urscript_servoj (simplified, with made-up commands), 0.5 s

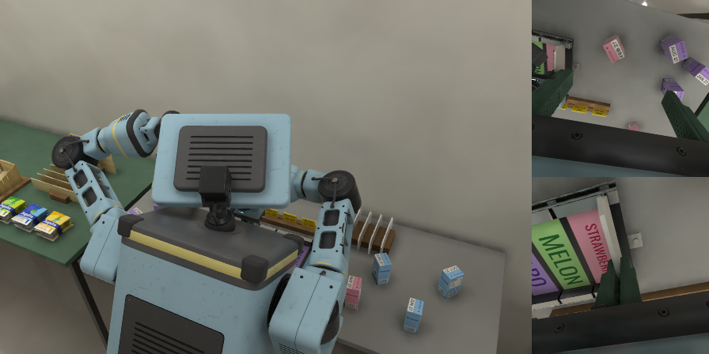R joints 132 -5 -102 90 -82 77 -87, 425 111 74, 7 1 -100, -1 100 1, 3. L joints 154 62 -85 130 126 -105 74, 326 261 273, 0 0 -100, -1 100 0, 110. Torso joints 369. Base. Camera -495 -457 1104, 70 38 -61, 44 -90 -5
right: servoj([2.3078, -0.0927, -1.7845, 1.5696, -1.4252, 1.3402, -1.5164])
right: rq_move(248)
left: servoj([2.6869, 1.0902, -1.4874, 2.2740, 2.1907, -1.8371, 1.2896])
left: rq_move(0)
set_torso([0.369])
set_base([0.000, 0.000, 0.0000])

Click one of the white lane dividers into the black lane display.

right: servoj([2.2742, -0.0972, -1.8005, 1.5592, -1.4324, 1.3287, -1.5258])
right: rq_move(254)
